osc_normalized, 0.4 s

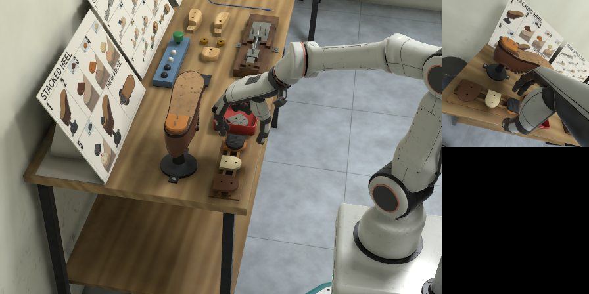R 458 -207 88, 1 0 -100, 97 -22 1, 81, tips 22 15 177, 33 118 178, 9 117 178, -14 57 94, -30 55 85. Camera 302 1293 1329, 11 -75 -65, -99 -16 2

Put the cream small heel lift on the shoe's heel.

[0.108, 0.283, -0.101, -0.001, -0.007, 0.321, -0.19, 0.000, 0.000, 0.000, 0.000, 0.000, 0.000, 0.000, 0.000, 0.000, 0.000, 0.000, 0.000, 0.000, 0.000, 0.000]
